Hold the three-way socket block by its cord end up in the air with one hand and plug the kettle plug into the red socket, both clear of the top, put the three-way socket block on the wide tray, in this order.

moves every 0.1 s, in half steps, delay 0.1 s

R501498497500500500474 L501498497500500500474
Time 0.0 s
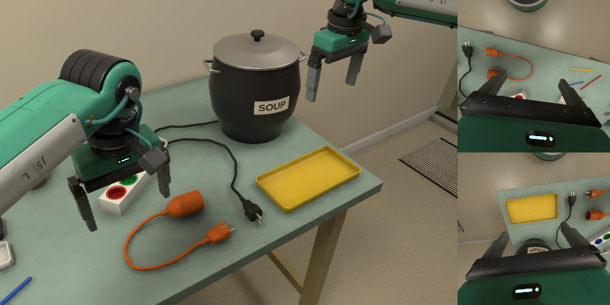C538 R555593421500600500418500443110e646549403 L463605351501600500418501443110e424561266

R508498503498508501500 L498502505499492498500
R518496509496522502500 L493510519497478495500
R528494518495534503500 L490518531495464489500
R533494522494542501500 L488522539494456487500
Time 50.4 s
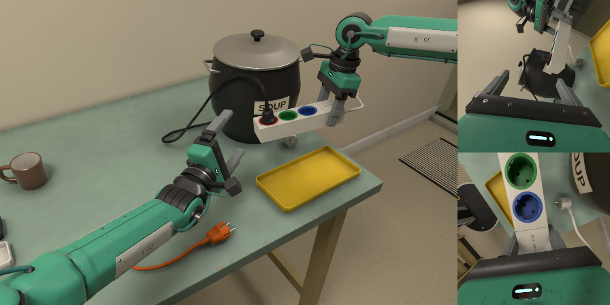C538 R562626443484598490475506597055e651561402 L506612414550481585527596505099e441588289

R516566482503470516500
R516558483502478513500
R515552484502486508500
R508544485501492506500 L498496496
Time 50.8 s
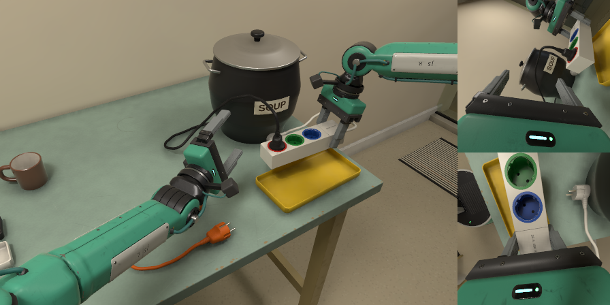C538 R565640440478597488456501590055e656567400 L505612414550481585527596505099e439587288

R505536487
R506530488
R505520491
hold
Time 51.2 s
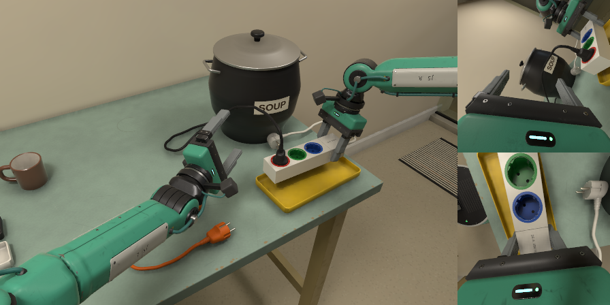C538 R567649438477597488454500589055e657571399 L505612413550481585527596505099e439587288

R498496496
hold
hold
hold
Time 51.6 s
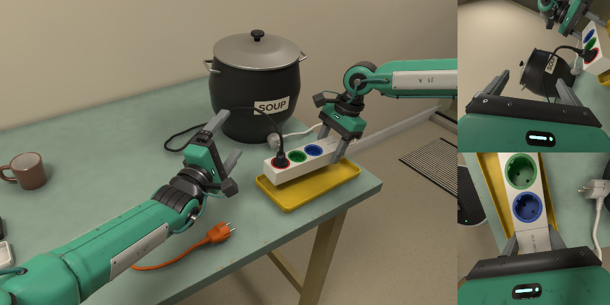C538 R567650438477597488454500589055e657571399 L505612414550481585527596505099e439587288

R502510495
R502524495
R501532497
R496530502499498503500
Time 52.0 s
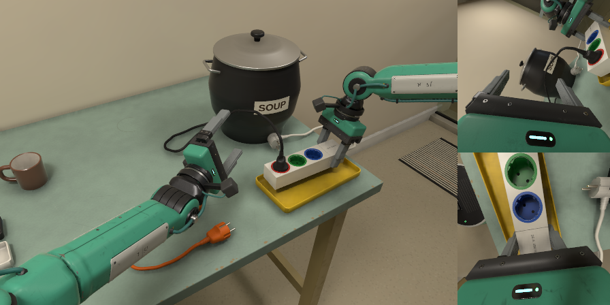C538 R567654438477597488454500589055e657572399 L505612413550481585527596505099e439587288

R494522505
R494510505e481506507
R495500503e484498508
Re489502505
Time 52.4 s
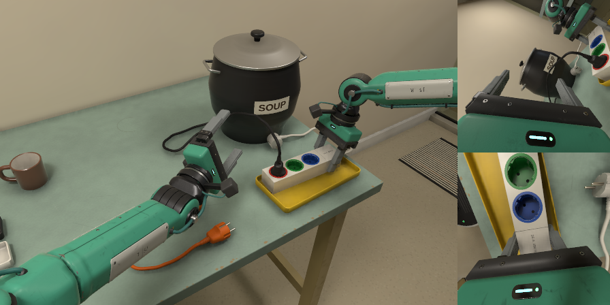C538 R566658439477596488454500589055e655575399 L505612413550481585527596505099e439587288

R499500498
R499500498
hold
R499502498500500500513
R498502496
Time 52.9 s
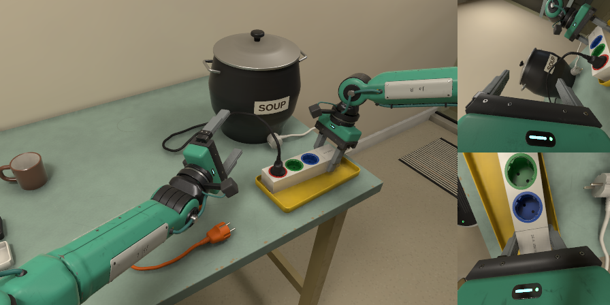C538 R566658439477596487454500589055e654574400 L505612413550481585527596505099e439588288

R500500496500500500509
R503496492
R505492491
R502482495
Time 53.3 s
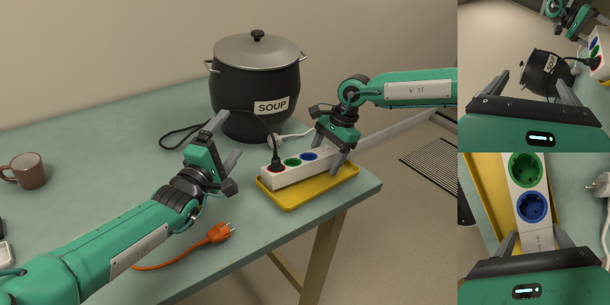C538 R566659439477597487454501589076e654574400 L505612414550481585527596505099e439588288

R501470497
R498454496
R500442496500500500516
R501428497
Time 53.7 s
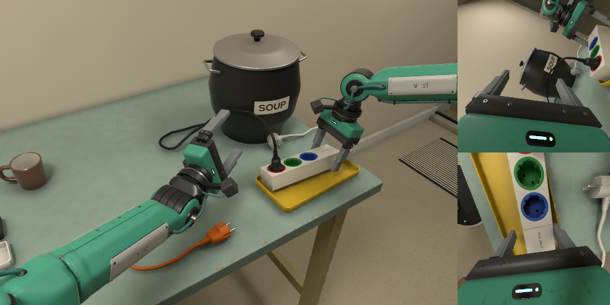C538 R566653438477596487454501589076e656572399 L505612414550481585527596505099e439588288

R504422498
R504424500
R504430500
R504438498
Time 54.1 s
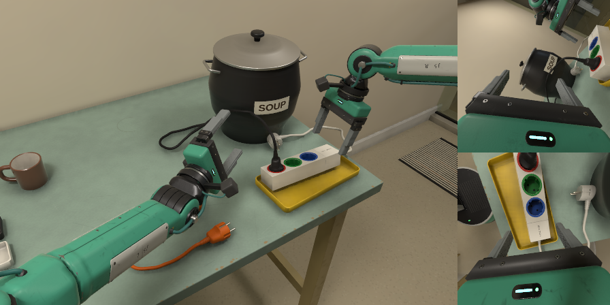C538 R567638439477596488454500589092e659567399 L505612413550481585527596505099e439588288

R504444498
R504452498
R504460498e500484500
R502476499e498488501
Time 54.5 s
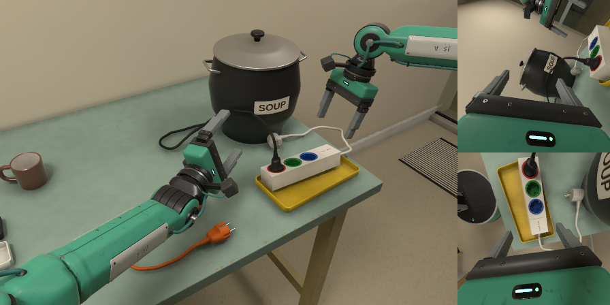C538 R568626439477596488454500589092e661564398 L505612413550481585527596505099e439588288

hold
hold
hold
L500498496
